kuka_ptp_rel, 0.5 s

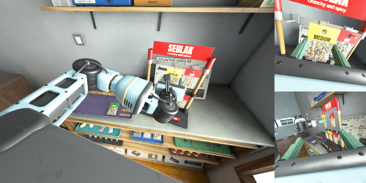R joints -4 46 29 109 146 -69 106, 362 -366 293, 40 90 18, 91 -40 -1, 101. L joints 100 16 -104 112 -4 -95 -77, 546 10 308, 100 -3 -2, -3 -100 0, 67. Torso joints 504. Base. Head 21 42. Camera 110 29 585, 69 26 -67, 35 -94 0

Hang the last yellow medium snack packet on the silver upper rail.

L: PTP_REL {A1 0.08, A2 0.09, A3 0.91, A4 -2.55, A5 1.81, A6 2.80, A7 -0.63}
L: GRIP(57.0)
